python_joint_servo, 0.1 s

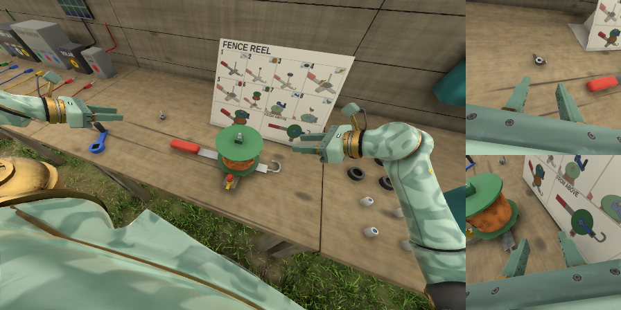R joints 52 21 -37 98 -131 84 -57, 540 -1 88, 16 80 -58, 98 -20 0, 48. L joints 74 123 -95 105 -19 36 -101, 349 587 114, 80 -23 -55, -27 -96 2, 43. Torso joints 267. Base. Camera 161 35 453, 53 28 -80, 47 -88 0
right.servo_j([0.899, 0.359, -0.648, 1.713, -2.294, 1.471, -0.994])
right.gripper.move(0.048)
left.servo_j([1.299, 2.141, -1.656, 1.830, -0.323, 0.636, -1.763])
left.gripper.move(0.043)
torso.move(0.267)
base.move(0.000, 0.000, 0.000)

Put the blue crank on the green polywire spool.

left.servo_j([1.349, 2.173, -1.737, 1.760, -0.273, 0.588, -1.761])
